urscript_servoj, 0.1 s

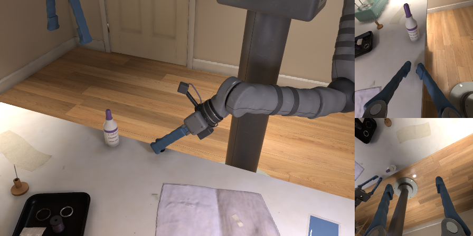R joints 90 53 -78 91 135 -127 88, 560 -344 287, 0 0 -100, -10 -100 0, 124. L joints 23 14 -42 95 -157 66 -64, 550 -66 27, 39 -65 -66, -92 -20 -34, 18. Camera 1079 330 607, -68 -43 -59, -55 84 1
servoj([1.5637, 0.9337, -1.3649, 1.5884, 2.3546, -2.2119, 1.5358]) # right
rq_move(0) # right
servoj([0.4041, 0.2465, -0.7288, 1.6624, -2.7468, 1.1517, -1.1208]) # left
rq_move(218) # left

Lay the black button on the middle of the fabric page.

servoj([0.4114, 0.2537, -0.7345, 1.6938, -2.7623, 1.1797, -1.1012]) # left
rq_move(217) # left
